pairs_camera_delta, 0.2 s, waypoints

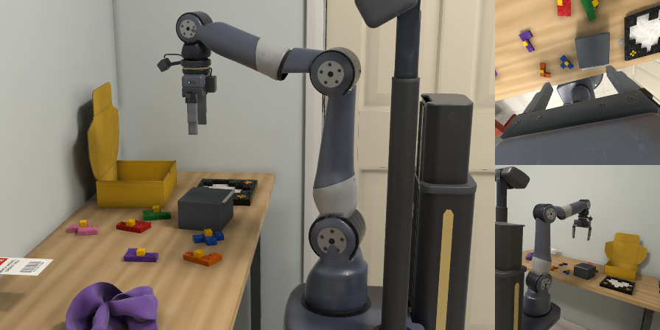R -117 -95 1610, 1 97 26, 11 -26 96, 106. Base. Camera 585, -1 -97 -26

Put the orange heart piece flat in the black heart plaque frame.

position x=+1 y=+21 z=-11 rotation rx=+0.0 ry=-5.1 rz=-1.4 grip=-19 | base forward=+0 left=+0 turn_left=+0.0
